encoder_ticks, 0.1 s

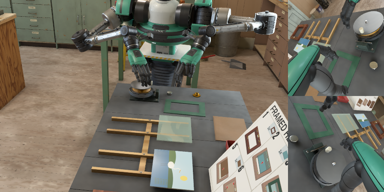R joints 63 37 -59 124 52 -80 30, 434 -7 89, -2 -2 -100, 73 68 -3, 96, tips 15 -31 111, 21 124 112, 4 124 114, -13 125 109, -29 119 90. L joints 117 83 -109 138 73 -55 32, 414 193 116, -1 0 -100, -87 49 1, 73, tips 15 -3 124, 24 -89 126, 6 -93 125, -10 -40 66, -22 -39 59. Torso joints 218. Base. Camera 1649 354 644, -86 -24 -45, -28 96 3
2766,2474,1377,3454,2640,1140,2389,96,15,-31,111,21,124,112,4,124,114,-13,125,109,-29,119,90,3381,2992,806,3618,2875,1421,2410,73,15,-3,124,24,-89,126,6,-93,125,-10,-40,66,-22,-39,59,218,0,0,2048

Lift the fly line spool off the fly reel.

2745,2479,1364,3451,2616,1162,2386,96,15,-28,113,21,121,114,4,122,116,-13,122,111,-29,118,91,3381,2992,806,3618,2875,1421,2410,52,15,-16,124,24,-78,126,6,-81,125,-10,-40,66,-21,-39,59,218,0,0,2048
